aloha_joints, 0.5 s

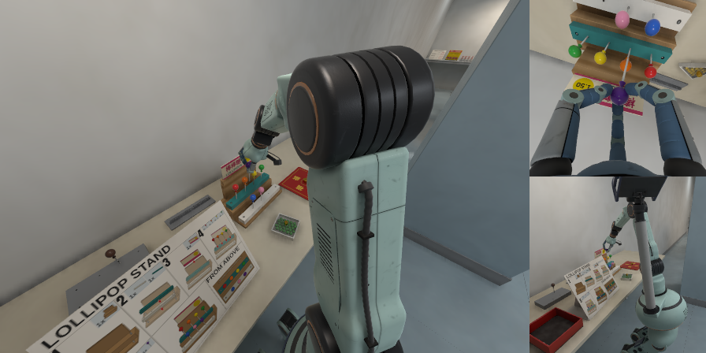R joints 34 6 105 28 36 -127, 472 -252 251, 48 -9 -87, 23 97 3, 20, tips 0 -17 146, 17 10 146, -15 9 147. Torso joints 232. Base. Camera 32 146 670, 52 -58 -63, -75 -67 0
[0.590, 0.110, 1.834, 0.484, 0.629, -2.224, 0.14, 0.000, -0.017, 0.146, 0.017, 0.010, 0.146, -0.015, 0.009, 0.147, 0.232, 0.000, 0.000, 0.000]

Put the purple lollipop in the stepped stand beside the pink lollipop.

[0.716, 0.271, 1.842, 0.641, 0.502, -2.399, 0.04, 0.000, -0.009, 0.143, 0.003, 0.003, 0.139, -0.001, 0.002, 0.140, 0.232, 0.000, 0.000, 0.000]
